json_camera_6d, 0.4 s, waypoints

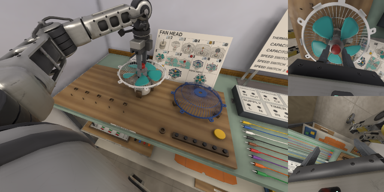R 398 247 69, 0 68 73, -96 22 -20, 110. L -10 -156 526, 0 68 73, 46 -65 61, 39. Base. Head 32 47. Camera 477, 0 -68 -73
{"right": {"position": [0.398, 0.247, 0.069], "rotation": [0.294, 0.699, -0.651, -0.956, 0.218, -0.197], "gripper": 0.110}, "left": {"position": [-0.010, -0.156, 0.526], "rotation": [-0.887, -0.333, 0.318, 0.461, -0.648, 0.606], "gripper": 0.039}, "base": [0.000, 0.000, 0.000], "head": [0.561, 0.819]}

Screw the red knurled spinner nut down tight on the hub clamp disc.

{"right": {"position": [0.398, 0.247, 0.069], "rotation": [0.294, 0.699, -0.652, -0.956, 0.218, -0.198], "gripper": 0.110}, "left": {"position": [-0.010, -0.156, 0.525], "rotation": [-0.995, -0.073, 0.073, 0.103, -0.728, 0.678], "gripper": 0.004}, "base": [0.000, 0.000, 0.000], "head": [0.561, 0.819]}
